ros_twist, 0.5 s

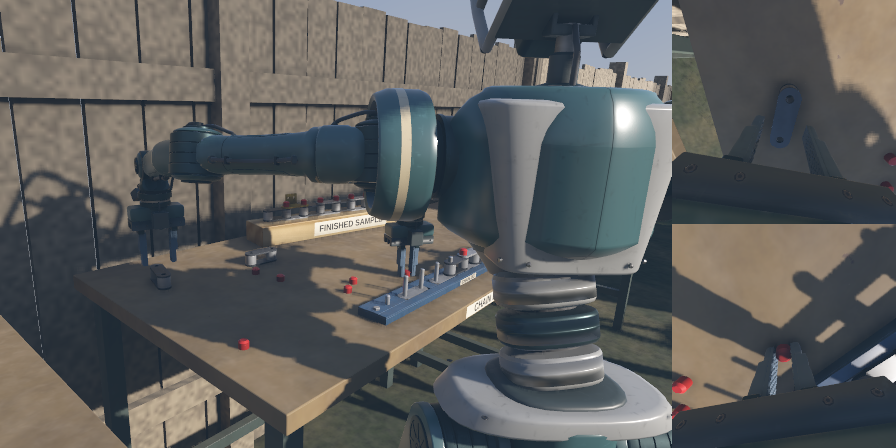R 491 85 14, 0 -1 -100, 25 -97 1, 18. L 431 661 61, -1 0 -100, 49 -87 0, 50. Base. Camera -619 335 417, 97 -6 -25, -6 -100 3

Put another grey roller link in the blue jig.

right_twist: {linear: {x: 0.010, y: -0.031, z: 0.080}, angular: {x: 0.00, y: 0.00, z: -0.12}}
right_gripper: {position: 0.000}
left_twist: {linear: {x: 0.000, y: 0.000, z: 0.000}, angular: {x: 0.00, y: 0.00, z: 0.00}}
left_gripper: {position: 0.050}
cmd_vel: {linear: {x: 0.000, y: 0.000}, angular: {z: 0.000}}
